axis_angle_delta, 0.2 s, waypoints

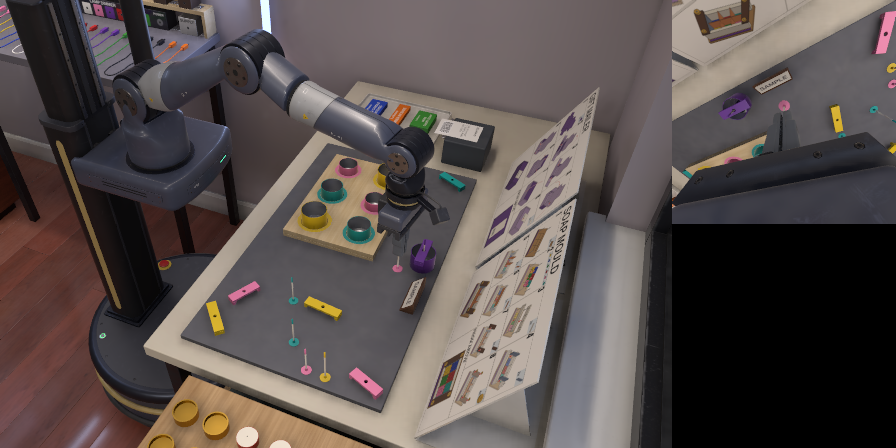R 707 -128 154, 1 0 -100, -17 -99 0, 2. Base. Camera 915 -949 971, -29 69 -67, 92 38 0

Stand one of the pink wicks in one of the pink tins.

position: -1.2 2.1 1.9; rotation: 0.10 0.99 0.11 0.1; gripper: 0.0
base: 0.0 0.0 0.0
